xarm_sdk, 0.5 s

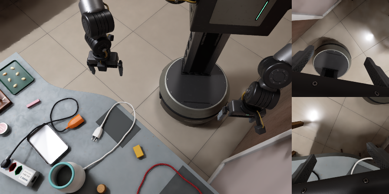R 345 -531 106, 0 0 -100, 0 100 0, 110. L 530 -3 131, 0 0 -100, 0 -100 0, 110. Camera 829 -332 925, -42 -3 -91, -7 100 1
right.set_servo_cartesian([345.4, -530.8, 106.4, 180.0, 0.0, -180.0])
right.set_gripper_position(850)
left.set_servo_cartesian([529.7, -2.7, 131.5, -180.0, 0.0, 0.0])
left.set_gripper_position(850)

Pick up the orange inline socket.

right.set_servo_cartesian([345.7, -530.6, 57.9, 180.0, 0.0, -180.0])
left.set_servo_cartesian([530.4, -3.4, 83.4, -180.0, 0.0, 0.1])
